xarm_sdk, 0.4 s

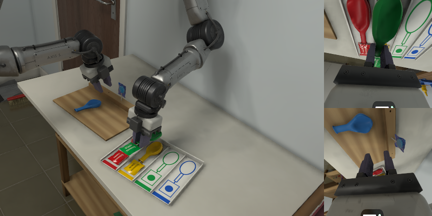R 64 -29 926, 0 31 -95, -10 95 30, 30. L 330 -52 868, 1 -9 -100, 99 16 0, 17. Base. Camera 861 -503 1470, -59 58 -56, 64 76 11
right.set_servo_cartesian([64.0, -28.7, 925.9, 162.3, 1.5, -174.5])
right.set_gripper_position(270)
left.set_servo_cartesian([329.9, -52.1, 868.5, -179.9, 5.3, 99.3])
left.set_gripper_position(152)
base.move(0.0, 0.0, 0.0)

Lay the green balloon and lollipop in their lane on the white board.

right.set_servo_cartesian([62.6, 39.6, 927.6, 178.4, -0.1, -171.3])
left.set_servo_cartesian([404.6, -38.9, 849.9, -180.1, 1.1, 104.1])
left.set_gripper_position(0)
